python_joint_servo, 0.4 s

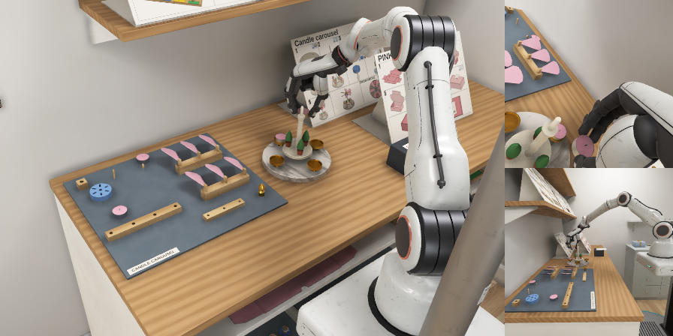R joints 35 44 72 28 59 -100, 723 -305 148, 3 2 -100, 91 40 4, 30, tips 21 40 176, 34 91 178, 9 91 178, -14 60 80, -31 60 72. Torso joints 585. Base. Camera -215 617 898, 63 -49 -60, -59 -80 4
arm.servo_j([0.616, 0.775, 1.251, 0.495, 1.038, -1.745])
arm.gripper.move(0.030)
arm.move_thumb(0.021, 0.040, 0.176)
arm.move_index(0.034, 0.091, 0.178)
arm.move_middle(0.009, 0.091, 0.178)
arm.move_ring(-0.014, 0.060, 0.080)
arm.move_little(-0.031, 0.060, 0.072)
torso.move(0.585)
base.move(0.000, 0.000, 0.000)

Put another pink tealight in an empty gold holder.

arm.servo_j([0.688, 0.778, 1.397, 0.623, 0.905, -1.841])
arm.gripper.move(0.015)
arm.move_thumb(0.022, 0.051, 0.174)
arm.move_index(0.033, 0.085, 0.176)
arm.move_middle(0.009, 0.087, 0.176)
arm.move_ring(-0.014, 0.061, 0.080)
